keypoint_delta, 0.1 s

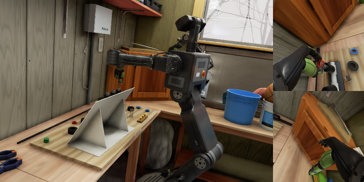R 334 139 1960, 0 100 0, -78 0 62, 96, tips 15 -12 123, 21 106 124, 4 106 125, -13 107 122, -28 104 102. L -85 358 1671, 0 100 0, 6 0 -100, 26, tips 15 -24 124, 24 -65 125, 7 -66 125, -10 -40 62, -21 -39 56. Base. Camera 584, 3 24 97, 99 -12 0

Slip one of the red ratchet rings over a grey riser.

R500500500500501501500501501 L493512498500500514500500484t501496499i499502499m500502499r500500500l500500500 B500500500
